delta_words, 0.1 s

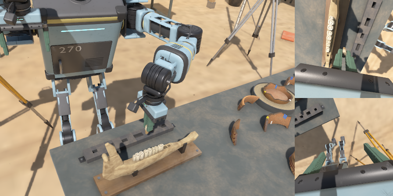R -341 409 708, 0 100 0, -93 0 -38, 110. L 68 605 600, -1 100 1, -51 -2 86, 11. Camera 1571, 7 62 78, 99 -11 0

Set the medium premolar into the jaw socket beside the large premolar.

R right 0 L right 48 down 5 near 10 tipaway 0 close 11
